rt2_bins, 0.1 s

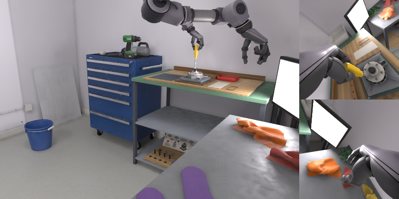R 380 -400 1120, 0 0 -100, 98 -18 0, 41, tips 15 19 124, 23 75 126, 5 75 125, -11 40 66, -27 38 59. L 436 462 1103, 2 6 -100, -79 61 2, 20, tips 14 -28 125, 22 -63 125, 5 -62 125, -12 -43 56, -28 -40 50. Base. Camera -206 -1330 1243, 15 95 -29, 99 -15 1

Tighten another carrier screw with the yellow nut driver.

0 128 128 128 128 128 128 144 128 128 128 128 128 128 128 128 128 128 128 128 128 128 128 128 128 128 128 128 168 242 128 128 128 128 128 128 128 128 128 128 128 128 128 128 128 128 128 128
